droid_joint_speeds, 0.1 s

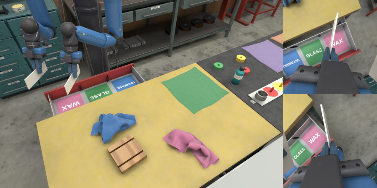R joints -19 -12 141 -8 -106 15, 387 -140 935, 41 0 -91, 0 -100 0, 8. L joints -37 -6 133 -15 -107 31, 390 49 924, 40 0 -91, 0 -100 0, 7. Torso joints 668. Base. Camera 1087 465 1564, -68 -6 -73, -9 100 0

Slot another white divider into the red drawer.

[0.00, -0.01, 0.01, 0.00, 0.00, 0.00, 1.00, -0.01, 0.00, 0.01, -0.01, 0.00, 0.01, 1.00, 0.000, 0.013, -0.008, 0.33]
